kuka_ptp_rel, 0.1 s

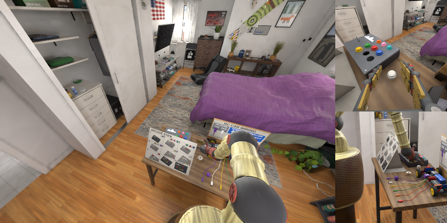R joints 23 27 64 72 119 47 18, 690 -85 74, 75 38 -54, 45 -89 0, 60. Torso joints 261. Base. Camera 62 189 1022, 76 0 -65, 0 -100 0

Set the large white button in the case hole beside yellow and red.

PTP_REL {A1 -0.11, A2 1.26, A3 0.14, A4 -1.02, A5 0.42, A6 0.16, A7 -0.47}
GRIP(46.9)
